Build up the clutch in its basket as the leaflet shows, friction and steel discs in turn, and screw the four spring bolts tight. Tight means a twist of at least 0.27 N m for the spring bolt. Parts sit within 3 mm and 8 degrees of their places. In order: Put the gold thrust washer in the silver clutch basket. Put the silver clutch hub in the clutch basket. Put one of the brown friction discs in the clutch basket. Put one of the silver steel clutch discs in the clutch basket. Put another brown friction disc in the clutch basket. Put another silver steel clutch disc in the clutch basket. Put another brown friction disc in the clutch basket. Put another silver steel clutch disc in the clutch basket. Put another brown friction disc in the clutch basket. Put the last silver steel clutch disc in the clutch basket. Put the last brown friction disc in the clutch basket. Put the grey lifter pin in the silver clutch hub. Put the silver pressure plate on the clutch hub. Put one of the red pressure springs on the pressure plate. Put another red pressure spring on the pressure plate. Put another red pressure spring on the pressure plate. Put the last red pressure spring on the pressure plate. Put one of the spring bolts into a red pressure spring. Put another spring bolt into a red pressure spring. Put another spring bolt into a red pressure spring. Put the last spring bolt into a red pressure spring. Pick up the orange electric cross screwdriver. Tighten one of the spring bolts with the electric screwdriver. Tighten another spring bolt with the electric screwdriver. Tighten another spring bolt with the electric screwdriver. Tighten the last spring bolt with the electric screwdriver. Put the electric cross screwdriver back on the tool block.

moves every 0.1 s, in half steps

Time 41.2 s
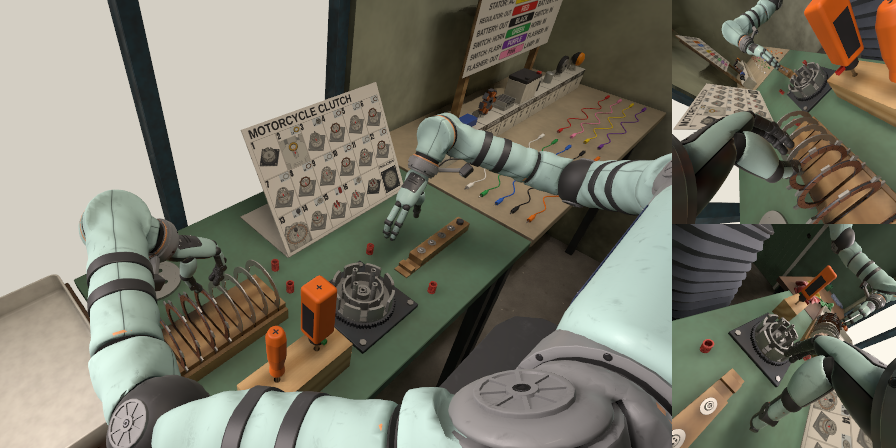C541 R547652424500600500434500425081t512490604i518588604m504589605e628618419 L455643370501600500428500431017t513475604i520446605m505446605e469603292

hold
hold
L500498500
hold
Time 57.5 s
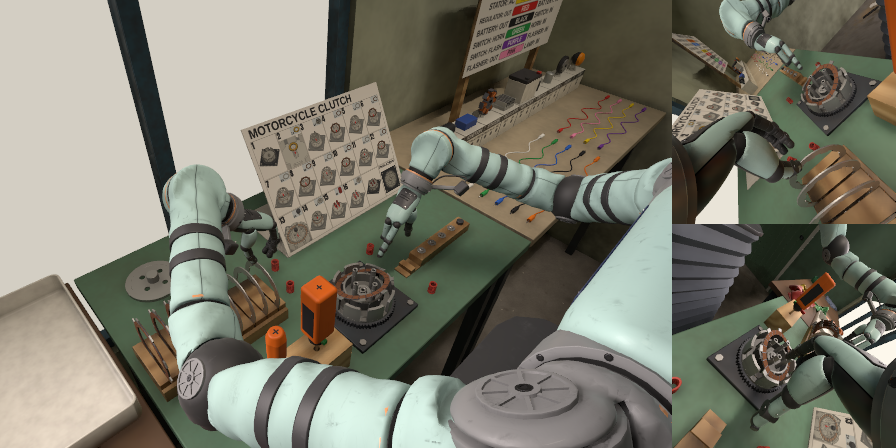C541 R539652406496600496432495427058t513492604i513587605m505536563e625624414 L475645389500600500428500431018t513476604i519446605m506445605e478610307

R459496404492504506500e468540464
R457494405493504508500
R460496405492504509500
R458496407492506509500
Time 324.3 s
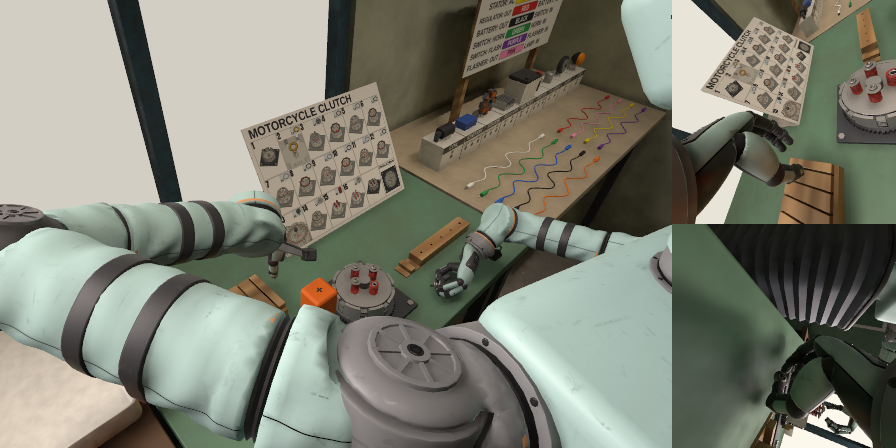C541 R566680406425566510483496401007t515524590i515551591m505536561e651629378 L483644383500600500498500400028t513481604i520441606m506441605e443567306

Rm500500497
Rm500500497
Rt500503499i501496498
Rm500500497
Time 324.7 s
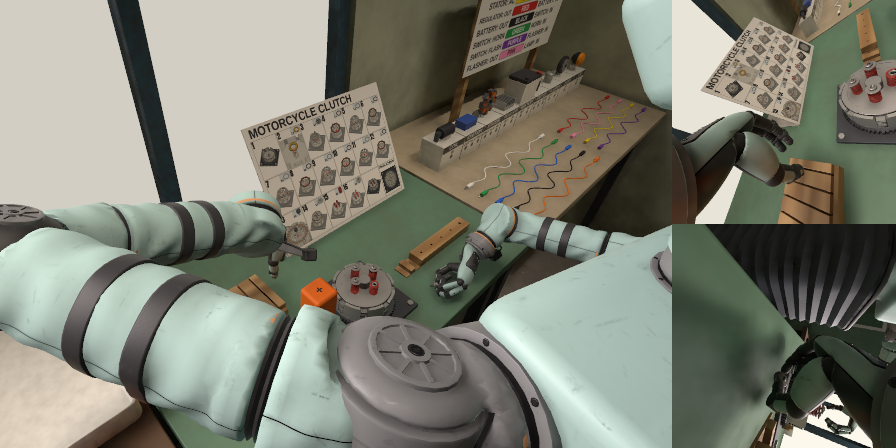C541 R566680406425566510483496401007t515524590i515551592m505536557e651629378 L483644383500600500498500400028t513481604i520441606m506441605e443567306

R500492500
R500486497501500498500
R498480496500500490500m500501498
R495476496497498480500
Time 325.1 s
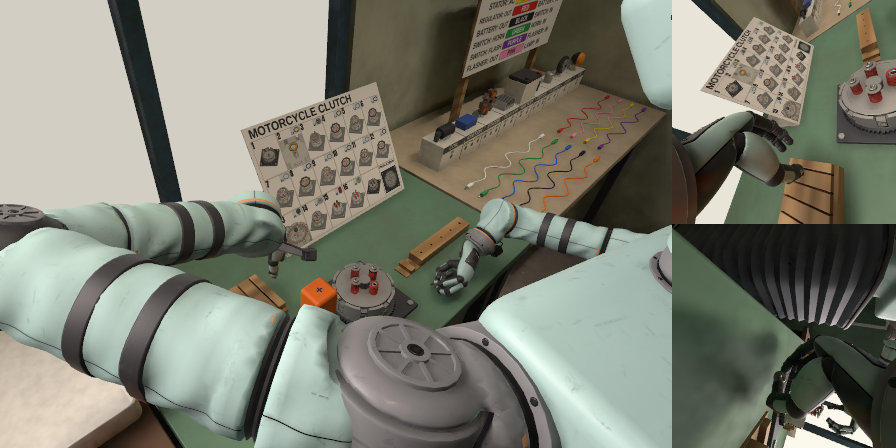C541 R565677405429570510483496401007t515524591i515551592m505537555e651628379 L483644383500600500498500400028t513481604i520441606m506441605e443567306

R494476495496496472500
R492480494497496466500e478480531
R492482494496498465500
R492482494496498465500
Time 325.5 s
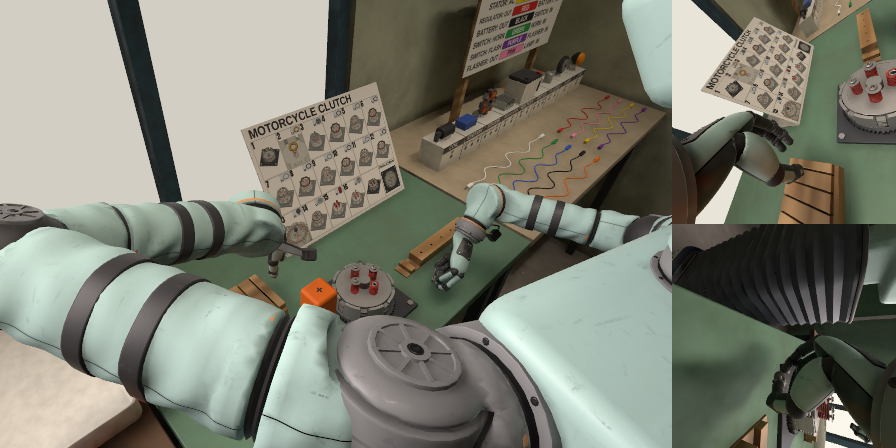C541 R564674404449586506485498401007t515525591i515551591m505538554e648624385 L483644383500600500498500400028t513481604i520441606m506441605e443567306

R493484493496496465500
R492484494496496465500
R492484494496496465500
R492484494497496463500
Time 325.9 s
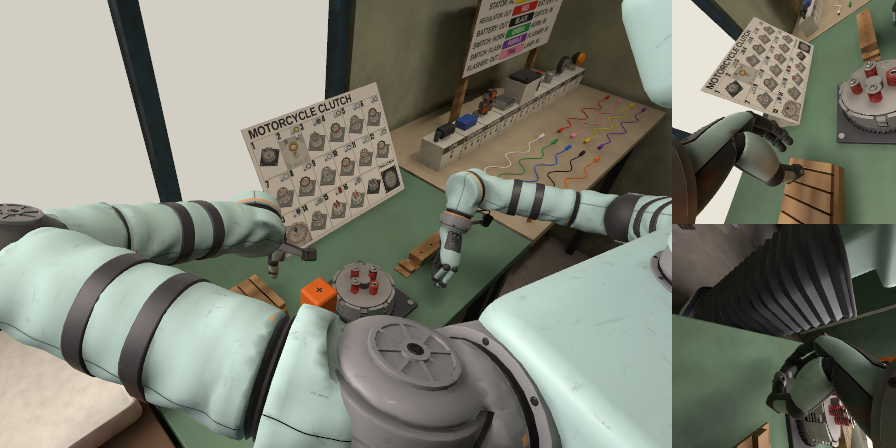C541 R563672403474596502487499401007t515525590i515551591m505538554e640618393 L483644383500600500498500400028t513481604i520441606m506441605e443567306

R492484494497496463500
R492484494497498466500
R494486495497498473500
R498490496499498482500
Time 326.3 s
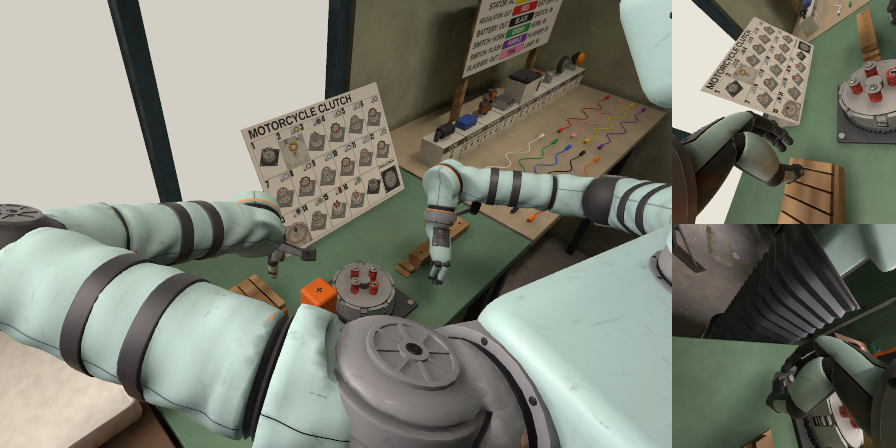C541 R562669402496600500489500401007t515525590i515550591m505538554e630613399 L482644383500600500498500400028t513481604i520441606m506441605e443567306

R500494497500498490500
R500496497499500494500
R501496498
hold
hold
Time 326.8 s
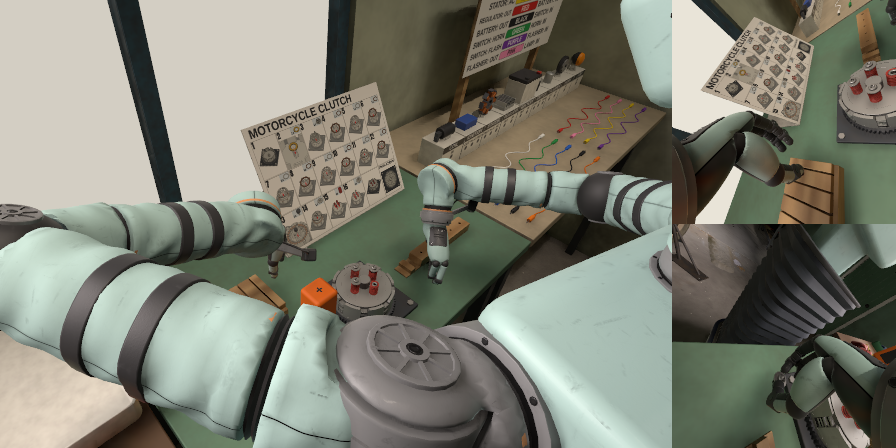C541 R562669402501600500489500401007t515525590i515550591m505538554e627611400 L482644383500600500498500400028t513481604i520441606m506441605e443567306

R487490491500494500500
R469482482500490500500
R452474475499486502500
R440468471499482502500
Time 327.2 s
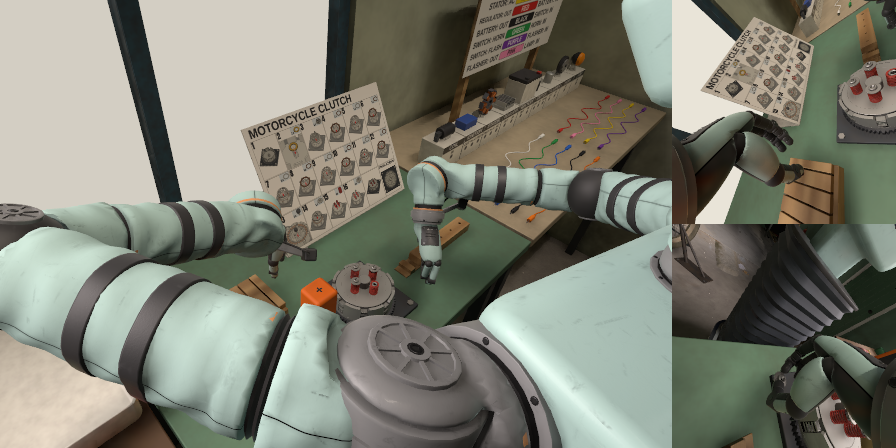C541 R556666399500600499496499400007t515525590i515550591m505538554e621610401 L483644383500600500498500400028t513481604i520441606m506441605e443567306

R436466469500480500500t500504499i500496499
R436466469500480500500
R436466469499480502500
R438468470499480502500
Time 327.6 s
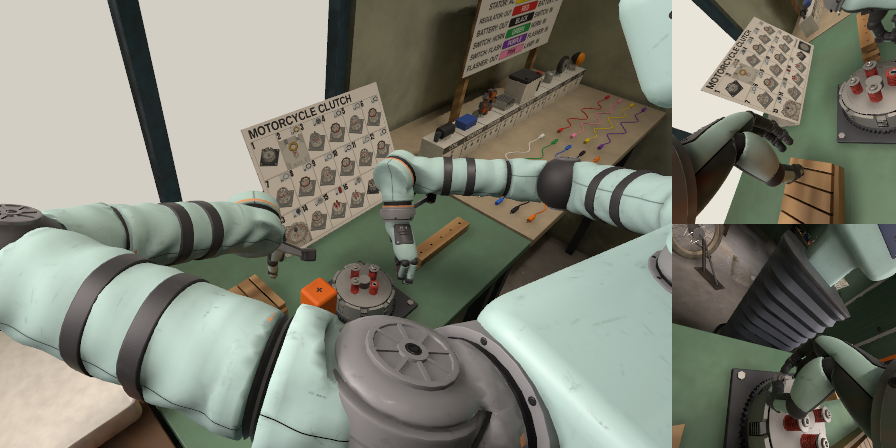C541 R541659392500600499512499401006t515525591i515550592m505538554e605606401 L482644383500600500498500400028t513481604i520441606m506441605e443567306

R438470470500482500500
R444476472500484500500t500505498i501495498
R467492481499490502500
R490508493502496501500
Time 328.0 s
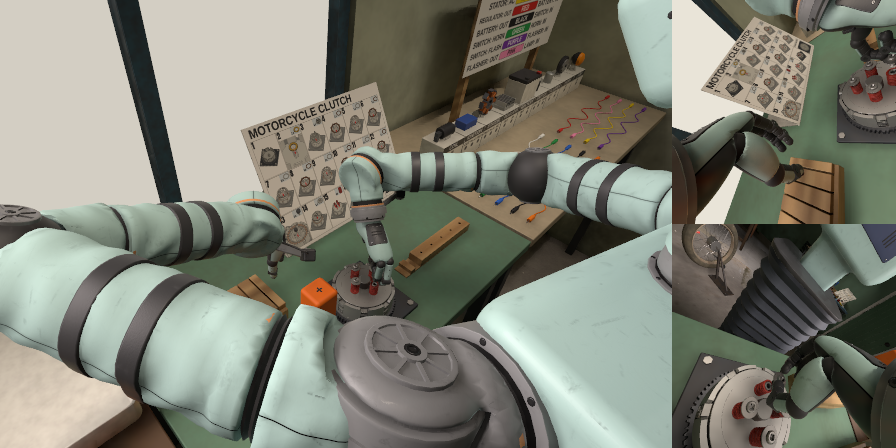C541 R529655387501600498523498403006t515525591i515550592m505538554e591601398 L482644383500600500498500400028t513481604i520441606m506441605e443567306

R501508498502498501500
R504504501
hold
hold
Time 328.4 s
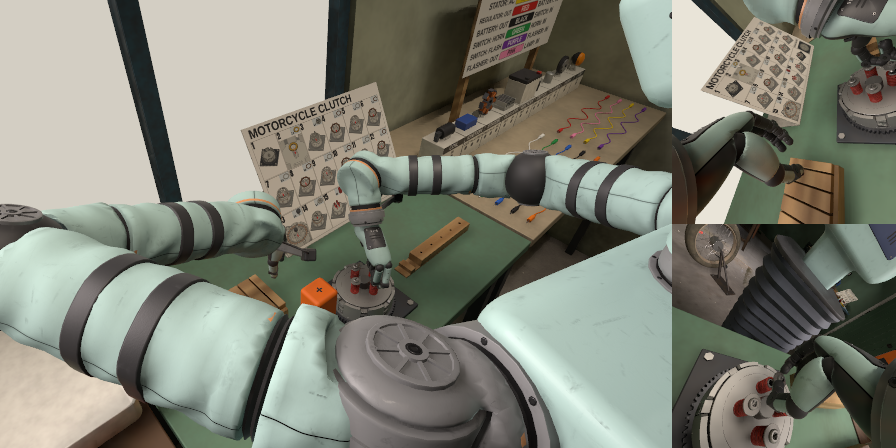C541 R529657387501600499524499403006t515525591i515550592m505538554e590602398 L482644383500600500498500400028t513481604i520441606m506441605e443567306

R502498497
hold
hold
hold
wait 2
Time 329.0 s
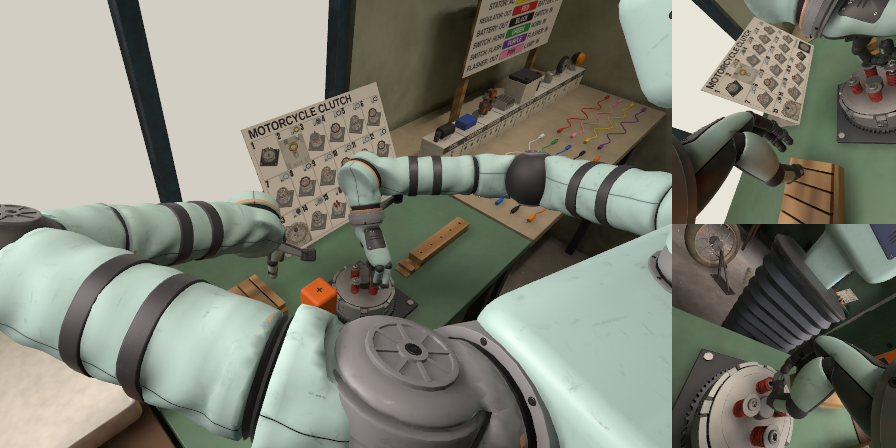C541 R529657387501600499524499403006t515525591i515550592m505538554e590602398 L482644383500600500498500400028t513481604i520441606m506441605e443567306

R504496501
Re500506497
R504498498
hold
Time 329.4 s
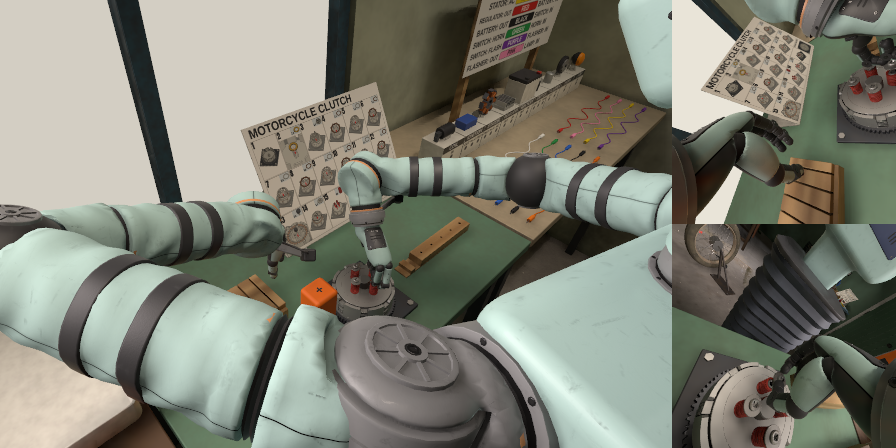C541 R529657387501600499524499403006t515525591i515550592m505538554e591603397 L482644383500600500498500400028t513481604i520441606m506441605e443567306

hold
R501498498
R501502498
R503504500
R503504500
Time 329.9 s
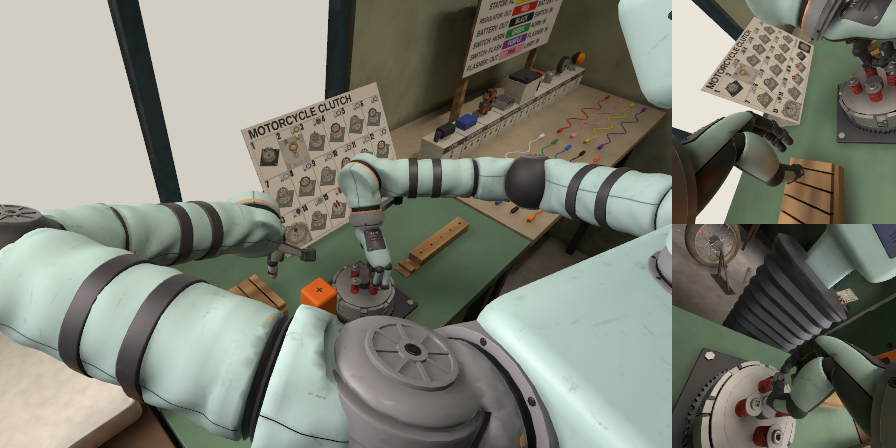C541 R529658387501600499524499403006t515525591i515550592m505538554e591603397 L482644383500600500498500400028t513481604i520441606m506441605e443567306

R503502500
R504502498
hold
R501498498
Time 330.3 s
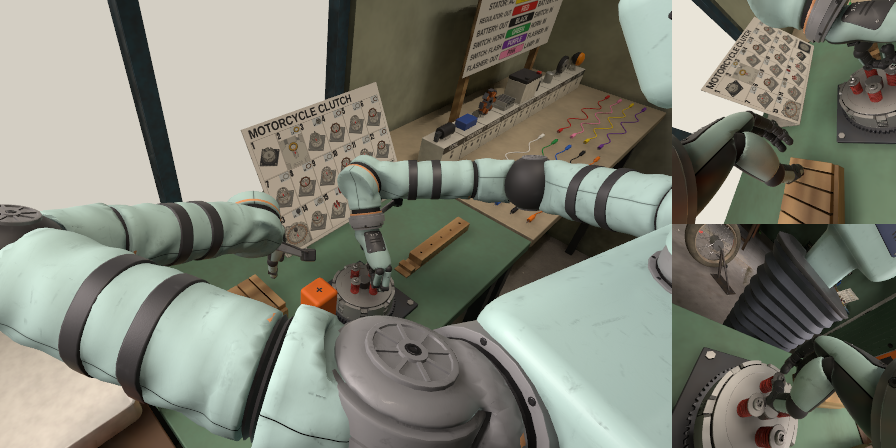C541 R529659387501600499524499403006t515525591i515550592m505538554e590604397 L482644383500600500498500400028t513481604i520441606m506441605e443567306

hold
hold
R503500500
R503502500
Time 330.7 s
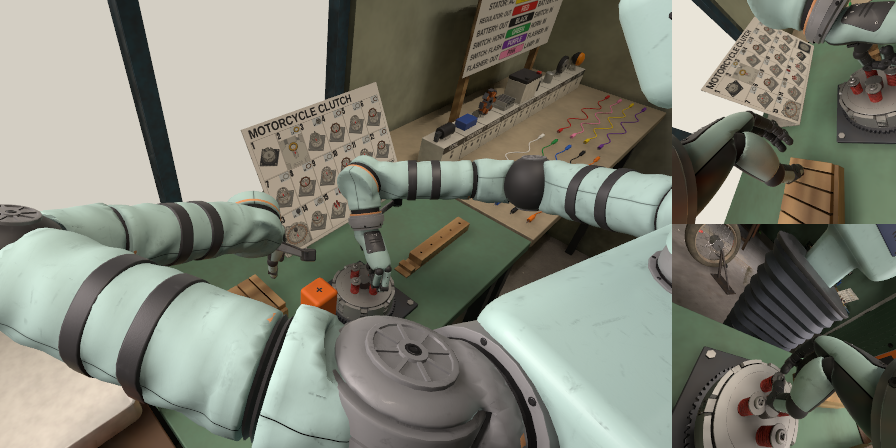C541 R529660387501600499524499403006t515525591i515550592m505538554e590604397 L482644383500600500498500400028t513481604i520441606m506441605e443567306

hold
R502500497
hold
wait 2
Rt500502499i500499499m500500502
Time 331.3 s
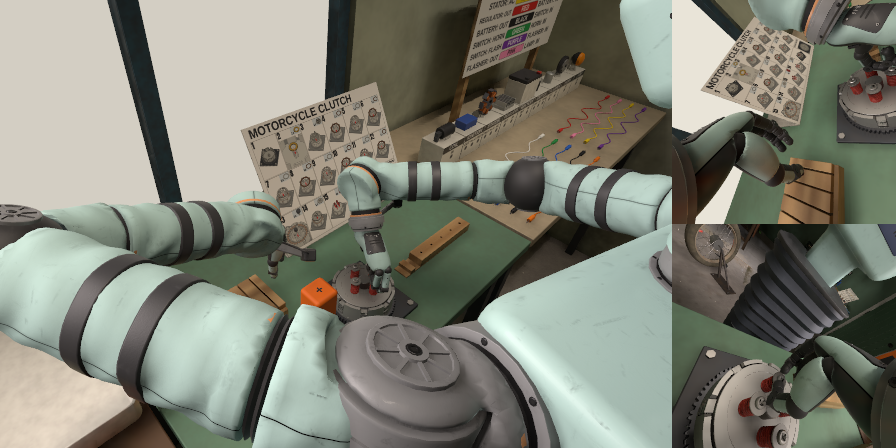C541 R529660387501600499524499403006t515525591i515549592m505538554e590604397 L482644383500600500498500400028t513481604i520441606m506441605e443567306

Rt499498501i499505500m500500505
Rt499495501i499509500m500500505
Ri499509500m500500504
Rt499494501m500499504
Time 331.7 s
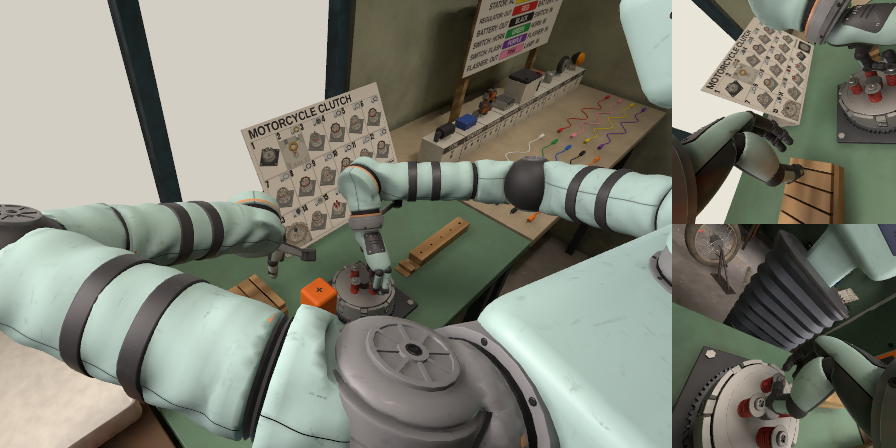C541 R529660387501600499524499403012t515523591i514557592m505537559e590604397 L482644383500600500498500400028t513481604i520441606m506441605e443567306

Rt499495500
hold
Rt500500499m500500501
Rt500501499
hold
Rt500501500
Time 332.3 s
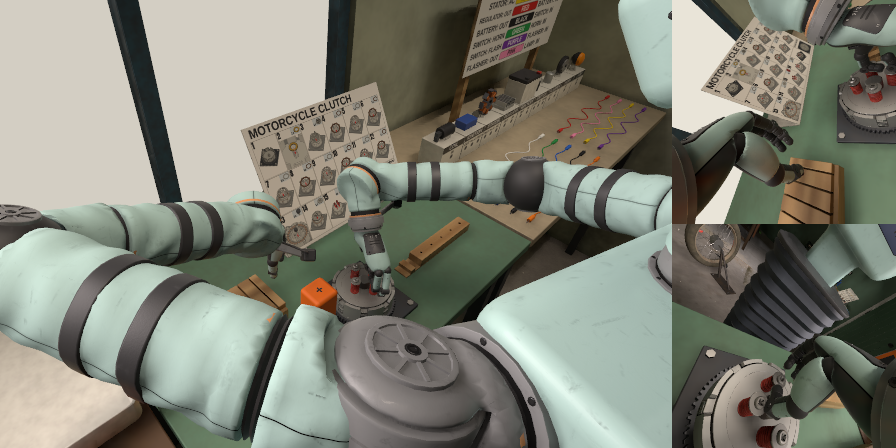C541 R529660387501600499524499403016t514519590i514559592m505536562e590604397 L482644383500600500498500400028t513481604i520441606m506441605e443567306

R503498500
R503496500 L502494497500502500500t500502500i500497500m500497500
R503482500 L504474491498506499500t500508500i500492500m500492500
R506468505500504500500 L506450485498512499500t500513500i500486500m500487500
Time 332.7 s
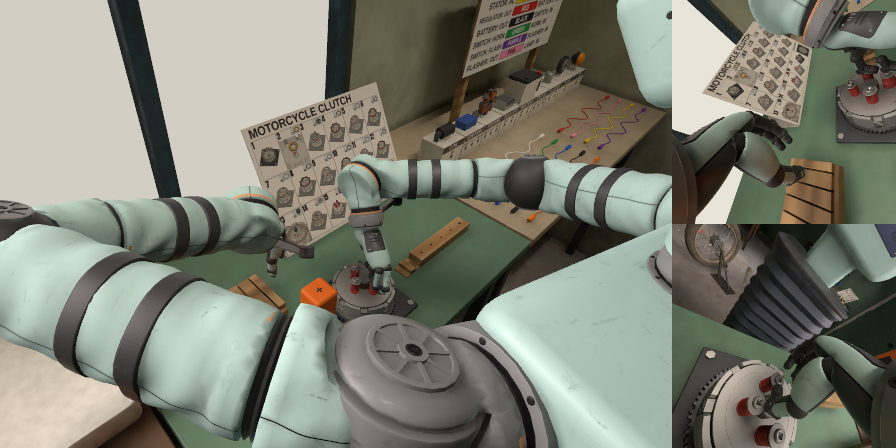C541 R529658387501600499524499403015t514520591i514559592m505536562e590604397 L482640382500600500495500400036t513485604i520436606m506436605e442565305

R517454525500520500500 L508426479498518499500t500517500i500483500m500483500
R526446546500536500500 L512410474497520498500t500517500i499484500m500484500
R532450558500544500500 L514404471495522496500
R534460562500546500500 L519406467495526496500
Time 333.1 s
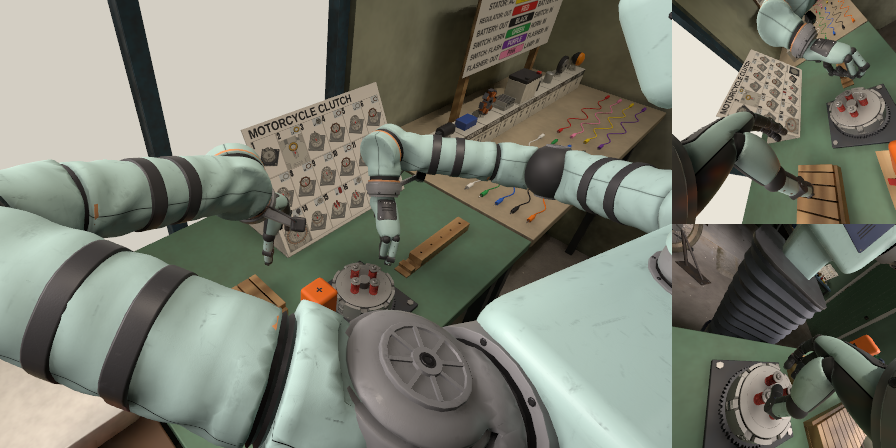C541 R534648398500600499496499400015t514520591i514559592m505536562e600601402 L485621376502600498479498402072t513503604i520418606m506418606e443553296

R533474561500546500500 L533420455497528498500
R531488560500546500500 L547438442498530499500
R532502558503546500500 L555466434498536499500
R534512559503546500500 L558492434501542498500
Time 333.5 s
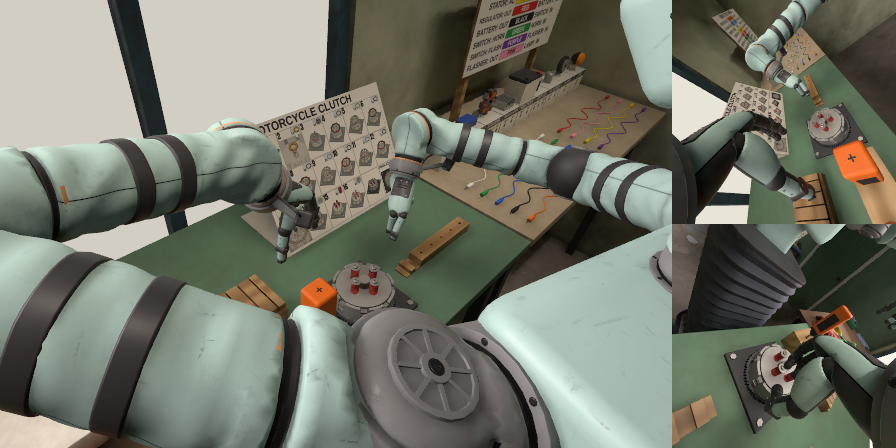C541 R541646412500600500461500408015t514520591i514559592m505536562e611602404 L495611363502600497455498411074t513504604i519418606m506418605e443547286

R533522561500546500500e533528492 L550520442503546500500
R529528558500544500500 L539540454503548502500e493514500
R521524542503532500500 L525536469503536502500
R512514524503518500500 L513520482502520501500
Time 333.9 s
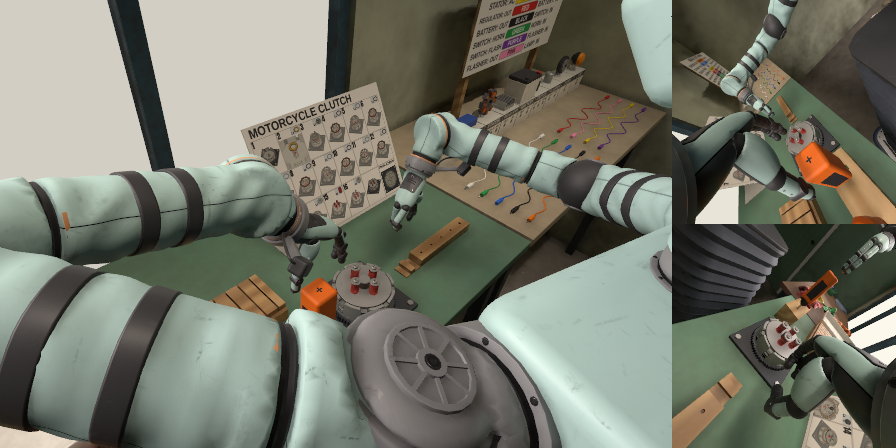C541 R546652423500600500437500423015t514520591i514559592m505536562e618607402 L502618355500600500431500428074t513504604i519418606m506418605e442550285

R507506507502510501500 L508510489500510500500
R503500502 L505502494
L502500497500502500500
hold
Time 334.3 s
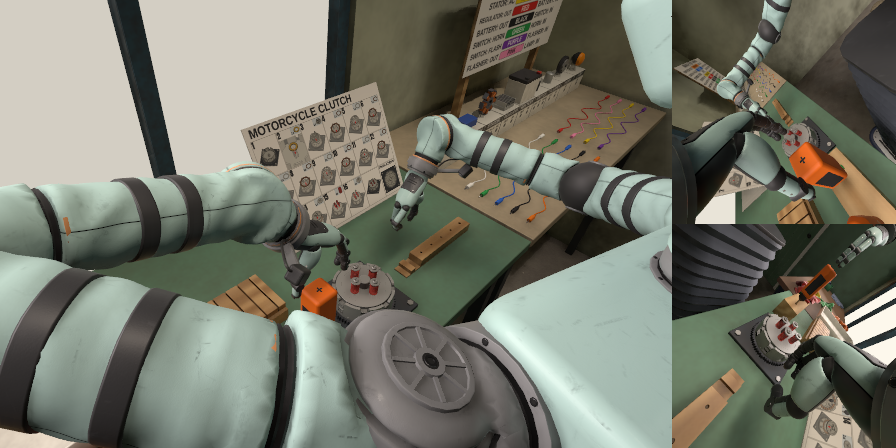C541 R547653424500600500434500425015t514520591i514559592m505536562e619608401 L502619354500600500428500430074t513504604i519418606m506418605e442551285

hold
hold
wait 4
L502508494
L501520491500502500500
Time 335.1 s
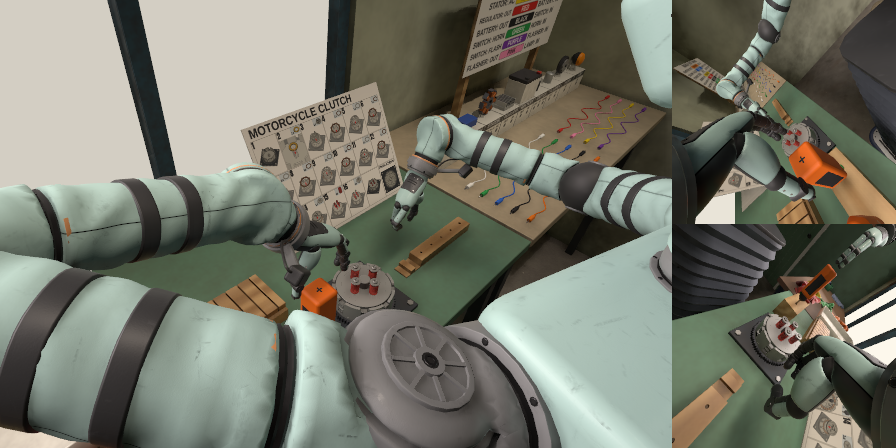C541 R547653424500600500434500425015t514520591i514559592m505536562e619608401 L502620354500600500428500430074t513504604i519418606m506418605e442551285

L502528494
L502534497
L501538498
L501540498
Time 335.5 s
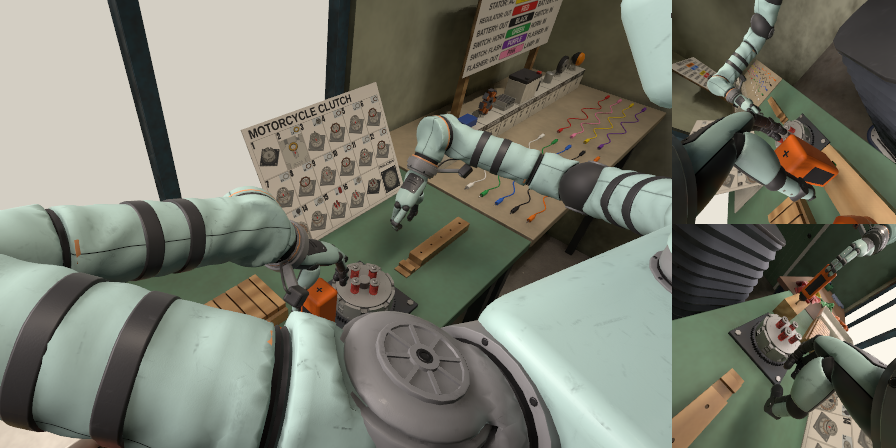C541 R547653424500600500434500425015t514520591i514559592m505536562e619608401 L502628353500600500428500431074t513504604i519418606m506418605e441555287

L501540498
R502496497 L501536498
L502524497
L502512497
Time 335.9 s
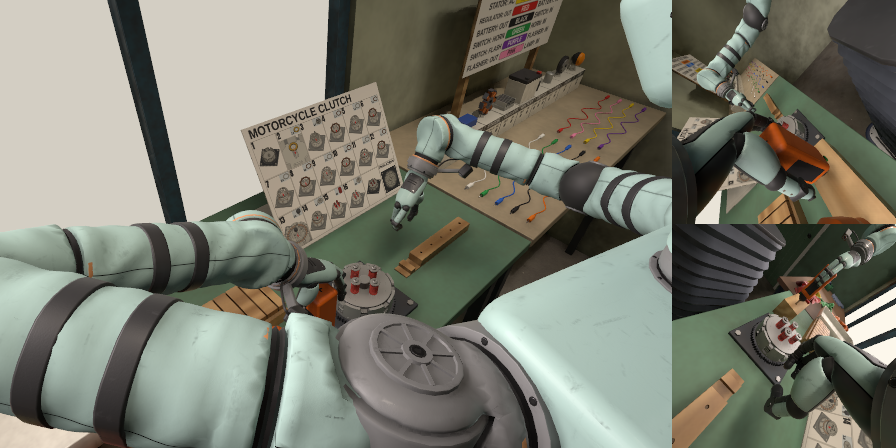C541 R547653424500600500434500425015t514520591i514559592m505536562e619608401 L502636353500600500428500431074t513504604i519418606m506418605e440560290

L503504500
hold
hold
hold
Lt500494500i500504500m500505500
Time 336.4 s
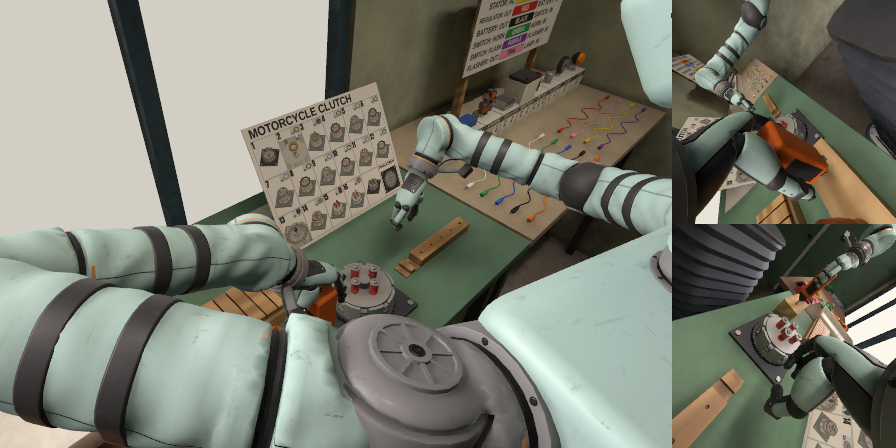C541 R547653424500600500434500425015t514520591i514559592m505536562e619608401 L502637353500600500428500431074t513504604i519418606m506418605e440560290

hold
L502498497
Lt500495500i501503500m500505500
Lt500495500i501503500m500505500
